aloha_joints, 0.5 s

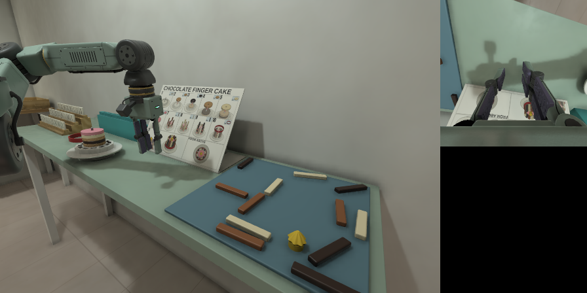R joints -57 110 68 134 67 91 100, 545 -88 102, 11 1 -99, 2 100 1, 34. Torso joints 618. Base. Camera 82 -474 295, 89 33 -32, 35 -94 2
[-0.993, 1.916, 1.178, 2.343, 1.164, 1.582, 1.741, 0.28, 0.618, 0.000, 0.000, 0.000]

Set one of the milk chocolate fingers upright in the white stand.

[-0.497, 1.911, 1.296, 2.283, 1.296, 1.558, 1.496, 0.28, 0.619, 0.000, 0.000, 0.000]
